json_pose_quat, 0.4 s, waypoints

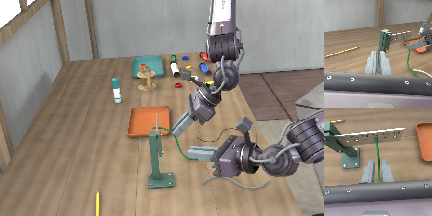R 596 -293 103, 55 -38 -74, -56 -83 0, 15. L 667 -127 140, 40 -90 -17, -92 -40 0, 7. Camera 1176 525 674, -49 -75 -44, -82 57 -6
{"right": {"position": [0.596, -0.293, 0.103], "rotation": [0.106, 0.892, -0.275, 0.342], "gripper": 0.015}, "left": {"position": [0.667, -0.127, 0.140], "rotation": [0.352, 0.641, -0.419, 0.539], "gripper": 0.007}}

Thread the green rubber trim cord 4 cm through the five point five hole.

{"right": {"position": [0.601, -0.300, 0.096], "rotation": [0.107, 0.892, -0.278, 0.341]}, "left": {"position": [0.667, -0.126, 0.140], "rotation": [0.351, 0.641, -0.419, 0.539], "gripper": 0.009}}
